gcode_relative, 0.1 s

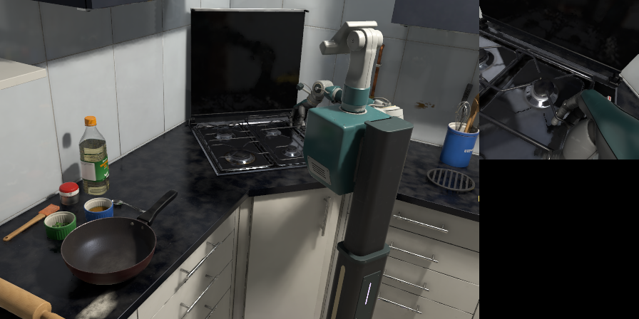R 693 -288 967, -14 38 -91, 97 -14 -20, 31, tips 14 7 124, 23 59 125, 4 46 122, -10 43 56, -22 42 50. Base. Camera -870 909 1751, 77 -45 -45, -48 -87 6

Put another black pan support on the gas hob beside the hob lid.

G91 G1 X3.5 Y-0.4 Z-6.0 A0.1 B0.1 C0.0 S15.3
